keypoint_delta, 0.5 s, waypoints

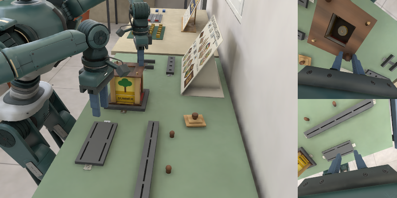R -131 415 659, 0 100 0, -29 0 -96, 39. L -31 458 1094, 0 100 1, -16 -1 99, 29. Base. Camera 621, 0 51 86, 100 -1 0

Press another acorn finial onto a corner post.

R590540556503501503496501496 L500464504499500504500500496 B500500500
